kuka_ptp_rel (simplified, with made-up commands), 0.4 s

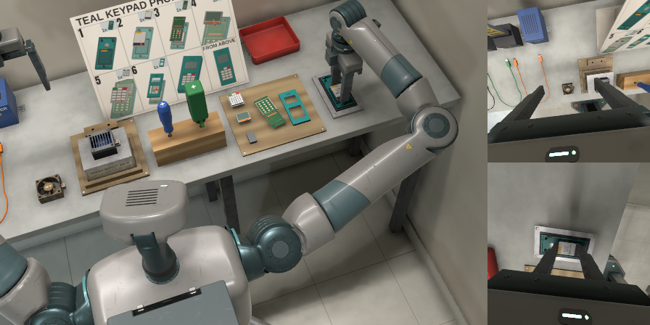R joints 132 77 -114 95 -79 106 -72, 493 -582 33, 0 0 -100, -100 0 0, 52. L joints 146 26 -124 76 138 -100 39, 581 212 264, 0 0 -100, 0 -100 0, 128. Torso joints 459. Base. Camera -477 -65 1286, 55 -13 -83, -31 -95 -6

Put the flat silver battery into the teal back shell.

R: PTP_REL {A1 -0.55, A2 0.26, A3 -0.09, A4 0.23, A5 -0.28, A6 -0.60, A7 -0.07}
R: GRIP(47.8)
L: PTP_REL {A1 -0.04, A2 -0.05, A3 0.00, A4 -0.04, A5 0.00, A6 0.00, A7 0.00}
